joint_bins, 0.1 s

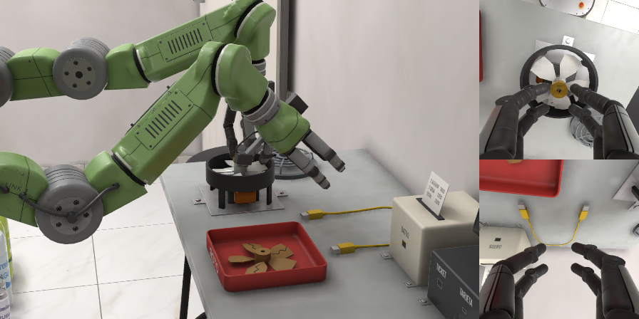R joints -4 11 38 84 35 -108 -55, 686 -152 120, 68 6 -73, -8 100 0, 37, tips 18 -27 147, 18 27 147, -18 27 147, -18 -26 146. L joints -17 33 52 29 118 150 54, 612 32 85, -1 0 -100, -15 99 0, 31, tips 19 24 146, 18 -23 146, -18 -24 147, -18 23 147. Torso joints 646. Base. Camera 211 -1291 609, 26 90 -36, 96 -28 0

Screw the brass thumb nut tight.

128 127 127 128 127 130 127 75 128 128 128 128 128 128 128 128 128 128 128 128 129 123 132 130 127 129 172 63 128 128 128 128 128 128 128 128 128 128 128 128 130 128 128 128
